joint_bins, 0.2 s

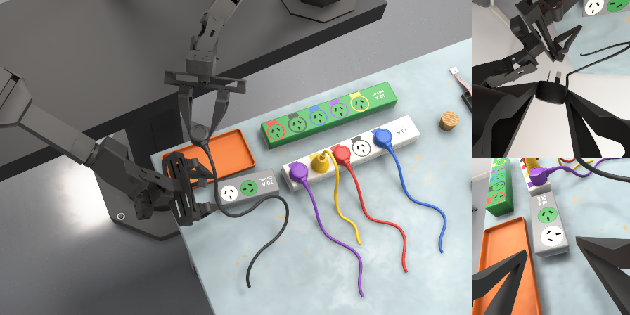R joints 42 37 87 58 30 97, 444 -11 856, 14 70 -70, 98 -20 1, 66. L joints 64 15 93 -61 30 71, 388 -9 1038, 72 -49 -50, 59 81 4, 36. Camera 895 -220 2094, -37 21 -91, 46 89 2

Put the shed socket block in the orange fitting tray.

130 137 122 132 125 124 255 128 128 128 128 128 128 102
